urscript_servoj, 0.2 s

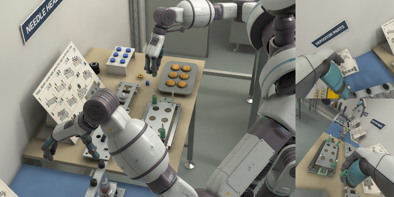R joints 16 68 -7 119 89 -68 -35, 508 -353 179, 3 -1 -100, 46 89 0, 11, tips 21 42 153, 33 73 155, 9 74 154. L joints 56 39 -12 104 40 -102 18, 728 367 361, 0 0 -100, -100 0 0, 119, tips 21 14 152, 30 -130 154, 6 -130 154. Torso joints 554. Base. Camera 404 1269 1349, 7 -77 -64, -100 -7 -3
servoj([0.2875, 1.1810, -0.1270, 2.0817, 1.5553, -1.1868, -0.6088]) # right
rq_move(231) # right
set_thumb([0.021, 0.042, 0.153]) # right
set_index([0.033, 0.073, 0.155]) # right
set_middle([0.009, 0.074, 0.154]) # right
servoj([0.9796, 0.6728, -0.2115, 1.8122, 0.7034, -1.7785, 0.3185]) # left
rq_move(0) # left
set_thumb([0.021, 0.014, 0.152]) # left
set_index([0.030, -0.130, 0.154]) # left
set_middle([0.006, -0.130, 0.154]) # left
set_torso([0.554])
set_base([0.000, 0.000, 0.0000])

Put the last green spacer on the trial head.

servoj([0.3205, 1.1627, -0.1650, 2.1083, 1.6210, -1.2495, -0.7327]) # right
rq_move(255) # right
set_thumb([0.020, 0.051, 0.150]) # right
set_index([0.032, 0.068, 0.153]) # right
set_middle([0.009, 0.069, 0.152]) # right
set_base([0.000, 0.000, -0.0002])
